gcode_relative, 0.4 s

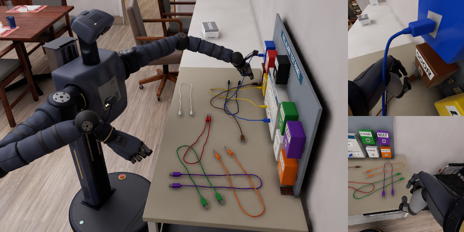R 441 -249 224, 3 50 -87, 100 -7 0, 14, tips 18 26 107, 18 67 108, 6 43 75, -10 40 67, -21 39 59. L 554 751 47, 48 14 -87, 35 -93 4, 0, tips 18 -36 106, 19 -55 108, 7 -43 74, -10 -40 66, -21 -39 60. Base. Camera 949 -910 941, -40 72 -57, 88 47 -4

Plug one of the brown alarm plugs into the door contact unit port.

T1 G91 G1 X0.0 Y0.0 Z0.0 A0.0 B0.0 C0.0 S14.5
T2 G91 G1 X2.3 Y0.1 Z-0.2 A0.0 B0.0 C0.0 S0.1
T2 M100 (thumb) 0.0 -4.9 0.1
T2 M100 (index) 1.0 1.7 0.1
